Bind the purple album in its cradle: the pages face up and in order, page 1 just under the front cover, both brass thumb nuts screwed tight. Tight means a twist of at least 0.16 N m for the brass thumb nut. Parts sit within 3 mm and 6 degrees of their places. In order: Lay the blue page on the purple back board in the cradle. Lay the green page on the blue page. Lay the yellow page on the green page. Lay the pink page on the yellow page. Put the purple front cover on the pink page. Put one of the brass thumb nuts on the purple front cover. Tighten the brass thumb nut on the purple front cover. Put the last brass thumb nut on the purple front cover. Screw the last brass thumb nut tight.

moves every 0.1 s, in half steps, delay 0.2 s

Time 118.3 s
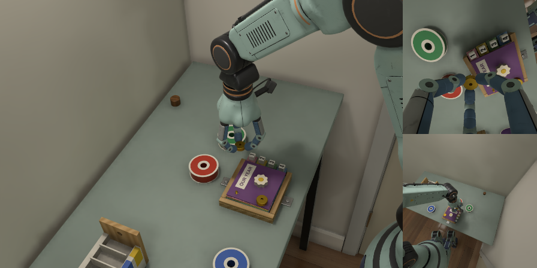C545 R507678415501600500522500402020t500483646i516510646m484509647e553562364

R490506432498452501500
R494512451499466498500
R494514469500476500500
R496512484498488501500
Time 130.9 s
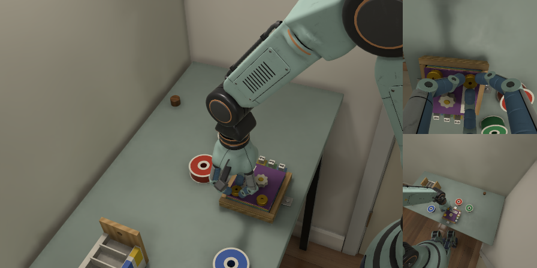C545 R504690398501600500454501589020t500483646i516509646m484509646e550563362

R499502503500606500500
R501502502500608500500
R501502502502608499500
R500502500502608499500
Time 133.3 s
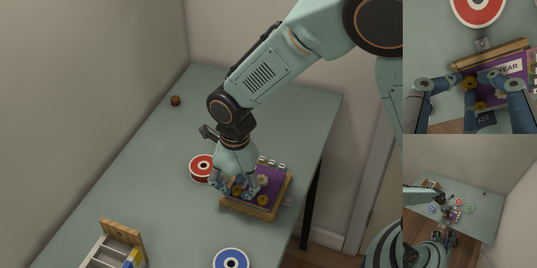C545 R504691398501600500595499532029t500477646i520511646m480511646e549563362

R500500500500394500500
R500500500500392500500
R500500500500392500500
R500500500500394500500
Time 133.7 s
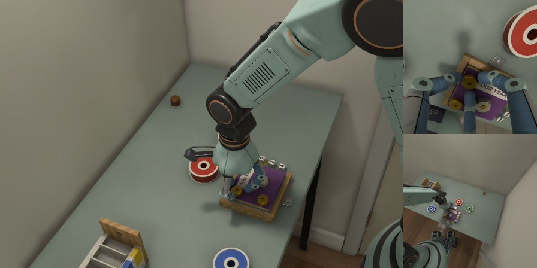C545 R504691398501600500532500595031t500476646i520511646m480512646e549563362

R500500500500394500500
R500500500498392501500
R500500500498392501500
R500500500500394500500
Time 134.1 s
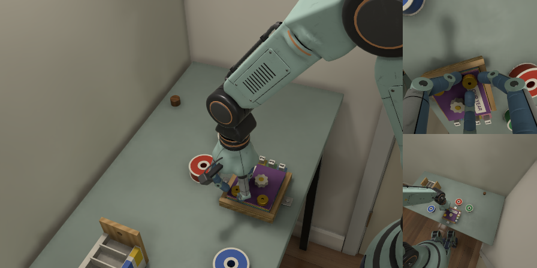C545 R504691398501600500454501589031t500476646i520511646m480512646e550563362

R500500500502392499500
R500500500500392500500
R500500500500392500500
R500500500500392500500
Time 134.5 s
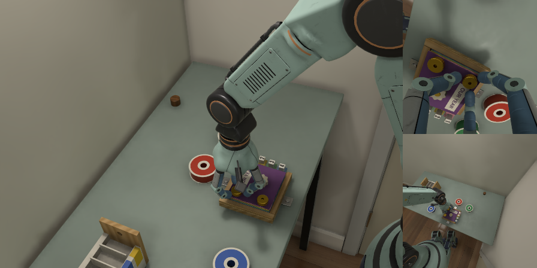C545 R504691398501600500404501528031t500476646i520511646m480512646e550563362

R500500500500392500500
R500500500500394500500
R500500500500394500500
R500500500500394500500
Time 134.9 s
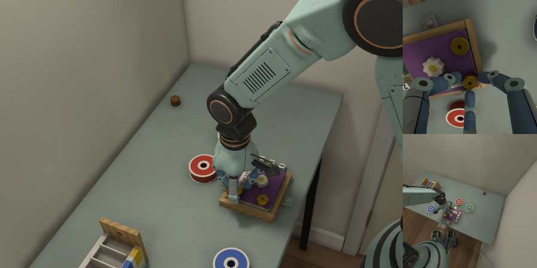C545 R504691398501600500414500449031t500476646i520511646m480512646e550563362

R500500500500392500500
R500500500500392500500
R500500500500392500500
R500500500500392500500
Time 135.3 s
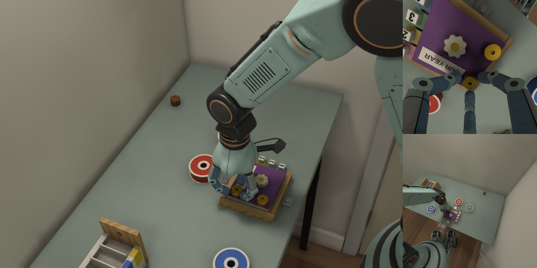C545 R504691398501600499477500403031t500476646i520511646m480512646e550563362

R500500500500392500500
R500500500501400502500
R500500500501438502500
R500500500500478500500
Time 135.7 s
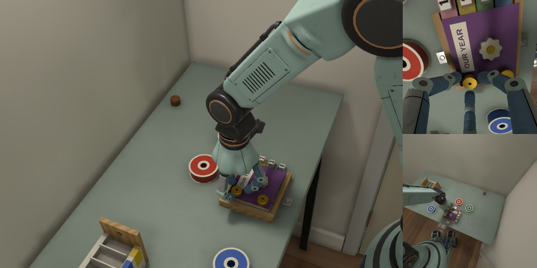C545 R504691398501600500546499411031t500476646i520511646m480512646e549563362

hold
hold
R500500500500506500500t500504500i497498500m504498500
R500500500500512500500
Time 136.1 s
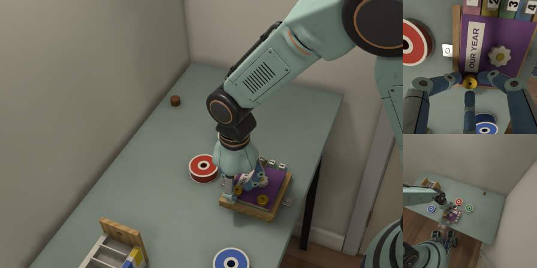C545 R504691398501600500562499421031t500476646i520511646m480512646e550563362

R500500500500520500500t500504500
R500500500500532500500t500504500i497498500m504498500
R500500500500562500500t500504500i497498500m504498500
R500500500500592500500t500501500i500501500m500499500
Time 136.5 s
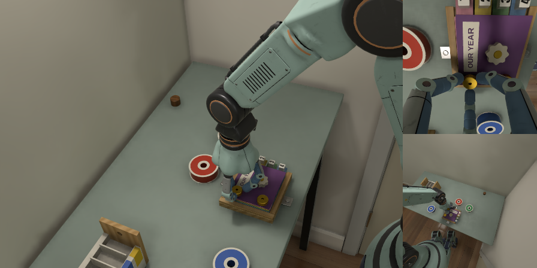C545 R504691398501600500549499413023t500481646i517509646m483510647e550563362

R500500500500606500500t500504498i494498497m505496497
R500500500500608500500t500508496i488495494m511493494
R500500500500608500500t500512494i485492492m514491491
R500500500500608500500t500511495i486493493m513491492
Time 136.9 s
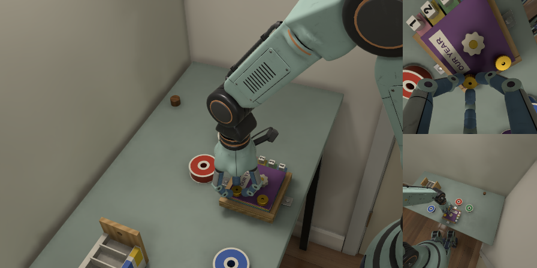C545 R504691398501600500477500403020t500482646i516509646m485510646e550563362

R500500500500606500500
R500500500499608498500
R500502500500608500500
R498502501500608500500t500506497i492497496m507495496
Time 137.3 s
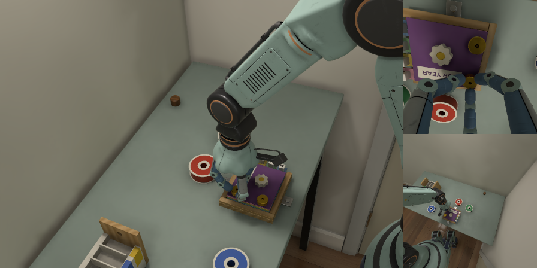C545 R504690398501600500413501450018t500483646i515508645m486509645e550563362

R500500500500608500500t500504498i495498498m504496498
R500502500500608500500
R500502500500606500500
R500500500500608500500
